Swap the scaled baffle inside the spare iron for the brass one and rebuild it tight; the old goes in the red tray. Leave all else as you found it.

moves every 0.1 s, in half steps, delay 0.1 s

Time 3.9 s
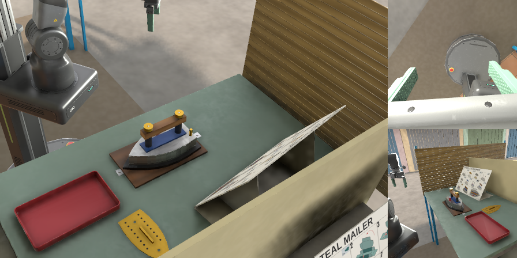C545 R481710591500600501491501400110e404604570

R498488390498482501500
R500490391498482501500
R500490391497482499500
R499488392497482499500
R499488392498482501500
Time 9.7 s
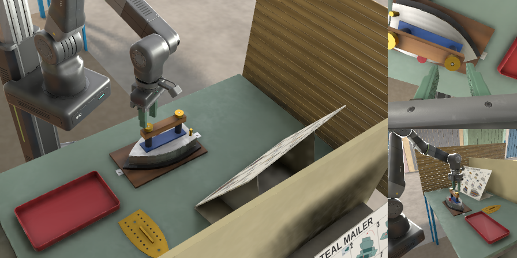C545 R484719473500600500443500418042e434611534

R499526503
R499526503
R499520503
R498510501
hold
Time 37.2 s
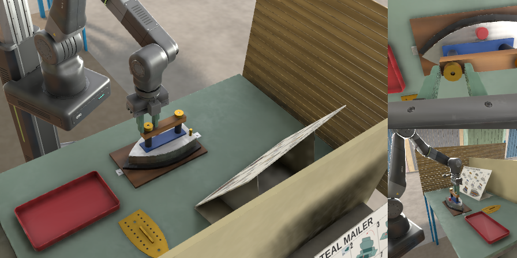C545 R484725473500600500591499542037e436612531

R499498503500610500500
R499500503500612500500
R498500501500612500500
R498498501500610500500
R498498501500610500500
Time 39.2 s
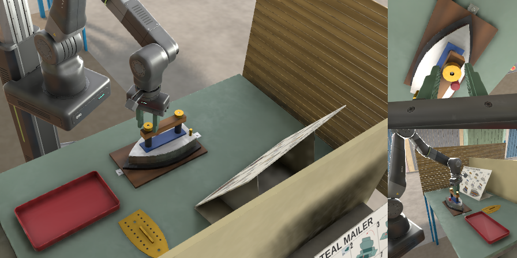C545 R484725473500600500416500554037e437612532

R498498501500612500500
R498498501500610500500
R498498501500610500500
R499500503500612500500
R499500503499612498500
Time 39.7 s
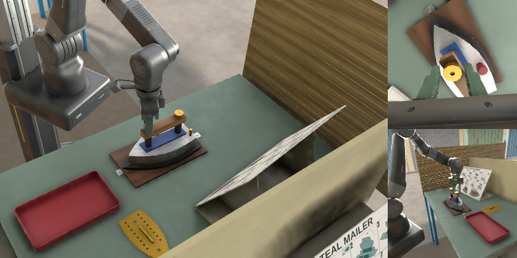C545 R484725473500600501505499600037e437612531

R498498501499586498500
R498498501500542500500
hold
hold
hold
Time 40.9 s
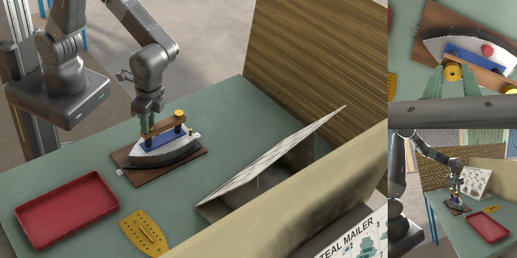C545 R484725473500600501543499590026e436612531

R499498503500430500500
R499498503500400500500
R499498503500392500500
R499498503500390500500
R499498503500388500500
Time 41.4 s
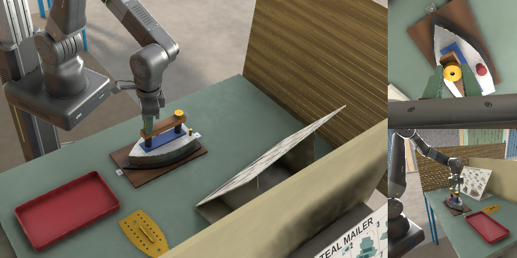C545 R484725473500600500460499592026e437612531

R499498503499388498500
R499498503499390498500
R499498503500390500500
R499498503500388500500
R499498503500388500500
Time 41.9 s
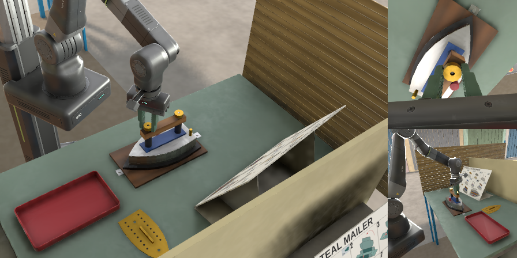C545 R484725473500600500401500512026e436612532

R499498503500390500500
R497498504500390500500
R497496504500388500500
R497496504500388500500
R497496504500390500500
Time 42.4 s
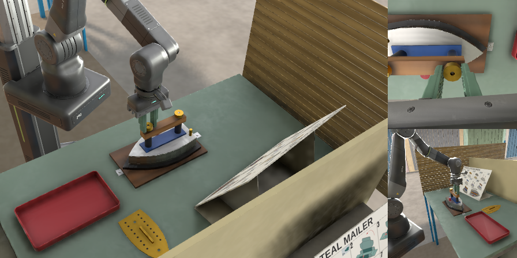C545 R484725473500600500439500421026e436612532

R496496502500390500500
R496496502500390500500
R496496502500388500500
R496496502500388500500
R498496501500390500500
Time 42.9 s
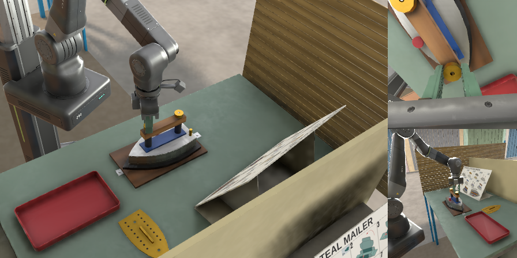C545 R484725473500600500537500407026e436612532

R498496501500390500500
R498496501500388500500
R498496501498388501500
R498496501498390501500
R498496501500390500500
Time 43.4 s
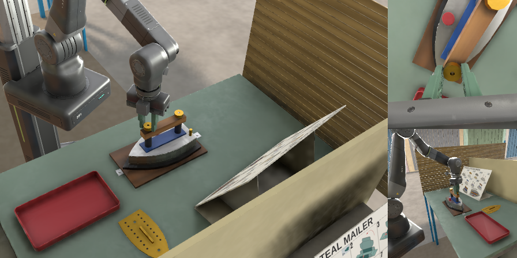C545 R484724473500600500599500484026e436612532

R498498501500414500500
R498498501500458500500
hold
hold
hold
R498476501
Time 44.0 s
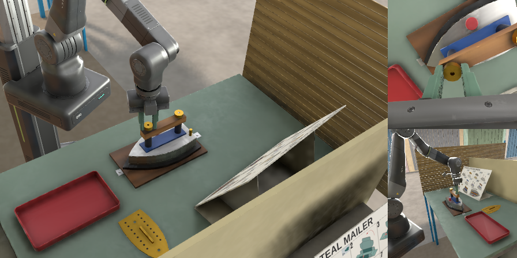C545 R484724473500600500597500523026e436612532

R494454501500504500500
R469446501499526498500
R442456497500550500500
R418480494500560500500
R409512495500562500500
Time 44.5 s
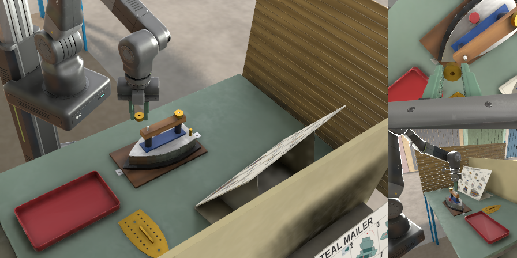C545 R473714472501600500600499493026e426608537

R413542495500564500500
R422564494501564502500
R427574496499562503500
R429576495498562501500
R430574497500562500500
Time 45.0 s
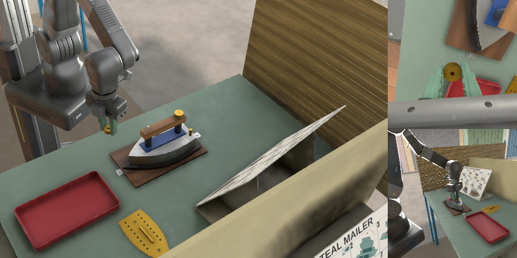C545 R452731470500600500579500438026e424608532

R430576497500562500500
R435580497498562501500
R442580497499562503500
R461570499501562502500
R478556501500558500500
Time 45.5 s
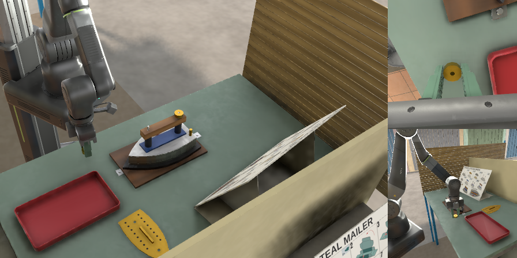C545 R436752469500600501531501405026e427614516

R491538500498536501500
R498524501498514501500
R499512503
R499502503
hold
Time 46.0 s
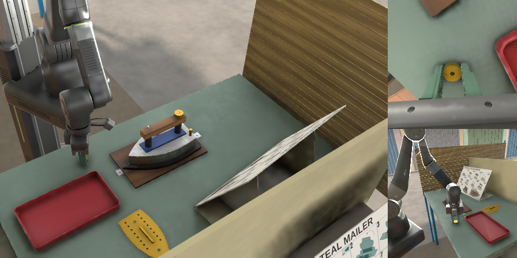C545 R435758469500600500514500401026e430617511

hold
R499500503500498500514
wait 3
R501500502
hold
R501484502
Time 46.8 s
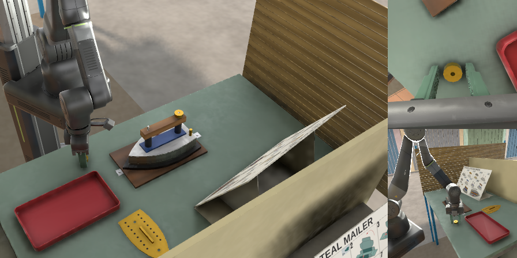C545 R435758469500600500515500401040e430617511

R501460502
R512436505500504500500
R532422512500512500500
R552418517500518500500
R568422520500520500500
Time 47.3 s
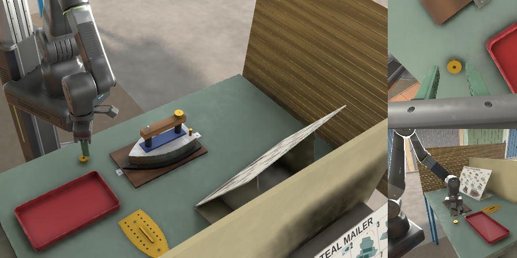C545 R441742471500600499507499400040e425610526

R575428521502518499500
R576432523502518499500
R578434522500518500500
R580436523500518500500
R583442523502520499500
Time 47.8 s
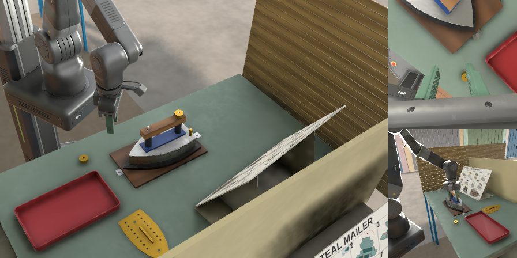C545 R462723477499600499490499401040e423607538

R587450526502520499500
R591460526500518500500
R597472527499518498500
R599484528501518497500
R599494528502518499500
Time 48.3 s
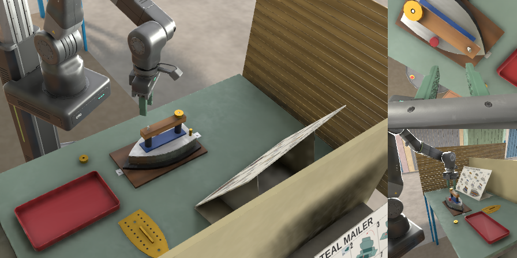C545 R487714484500600499472499404040e431608540

R595510528502518499500
R587528526499520498500
R562540519499516498500
R530544509
R504538503
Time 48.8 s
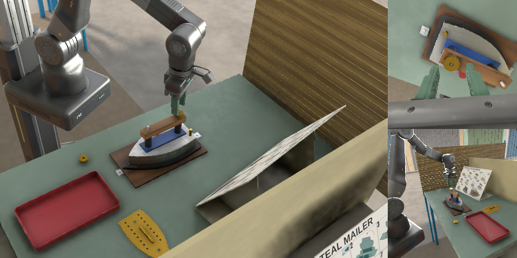C545 R506721490499600500459499409040e445613538

R496528500
R497516499
hold
hold
hold
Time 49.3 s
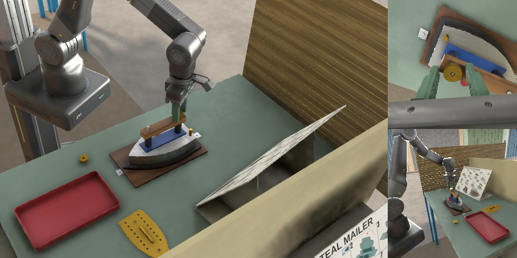C545 R506726489500600500459500409040e446614537

hold
R498498501500500500460
hold
hold
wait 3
R498498501500492500500
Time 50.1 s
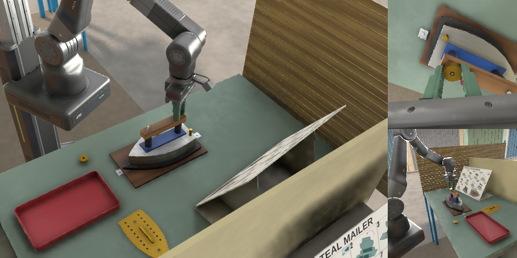C545 R506726489500600500459500409026e446614537

R498498501500454500500
R498498501500414500500
R498498501500394500500
R498498501500390500500
R498498501500390500500
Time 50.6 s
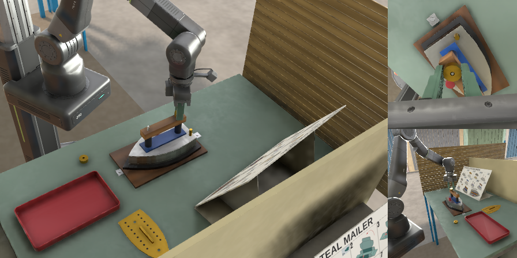C545 R506726489500600500531500405026e446614537

R498498501500390500500
R498498501500390500500
R498498501500390500500
R498498501500390500500
R498498501500390500500
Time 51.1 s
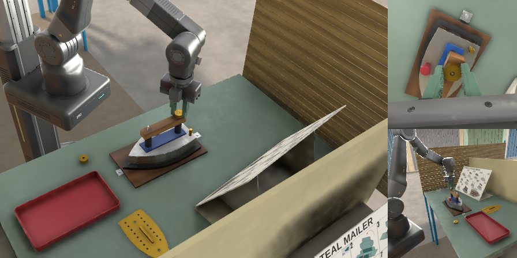C545 R506726490500600500597500478026e446614537

R500498500500390500500
R500498500500390500500
R500498500500390500500
R500498500499398498500
R500498500499434498500
